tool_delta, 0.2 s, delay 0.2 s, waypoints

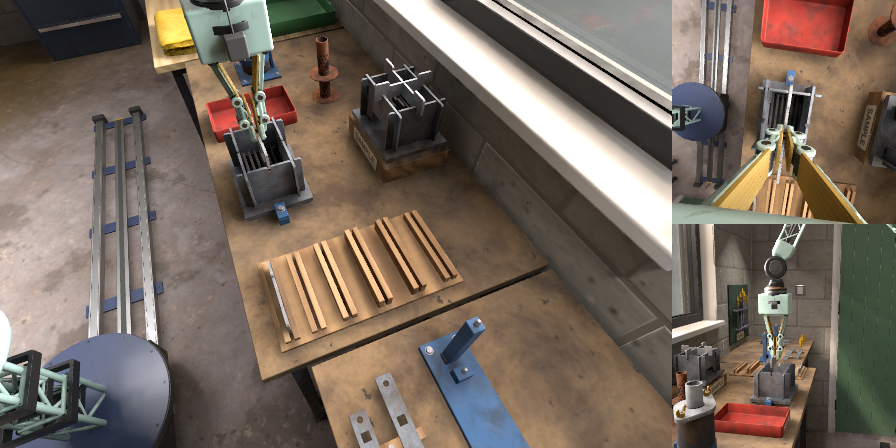R -177 453 574, 0 100 -2, 93 0 36, 4. Camera 1429, -2 81 59, 100 3 0

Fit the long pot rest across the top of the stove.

R511500504500502500496
